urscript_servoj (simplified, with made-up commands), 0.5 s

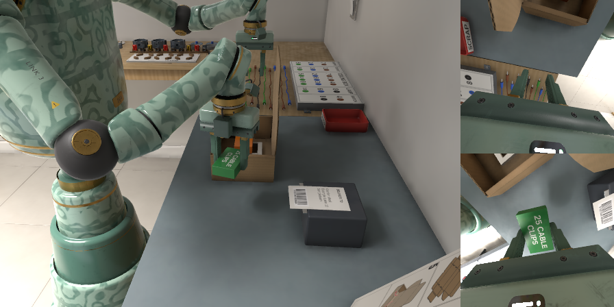R joints 42 24 -46 100 99 -141 31, 436 -149 120, 1 -1 -100, 96 -27 1, 49. L joints 45 42 -36 97 111 -140 -2, 466 305 173, 0 0 -100, -100 -1 0, 36. Torso joints 438. Base. Camera 506 -801 518, -9 86 -50, 100 10 -2
right: servoj([0.7330, 0.4141, -0.8100, 1.7533, 1.7344, -2.4597, 0.5325])
right: rq_move(142)
left: servoj([0.7860, 0.7265, -0.6213, 1.7008, 1.9372, -2.4509, -0.0387])
left: rq_move(171)
set_torso([0.438])
set_base([0.000, 0.000, 0.0000])

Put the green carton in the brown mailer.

right: servoj([0.8105, 0.1002, -0.8976, 1.5116, 1.5948, -2.4358, 0.4013])
right: rq_move(151)
left: servoj([0.7877, 0.7273, -0.6218, 1.7009, 1.9399, -2.4515, -0.0375])
set_base([0.000, 0.000, 0.0003])
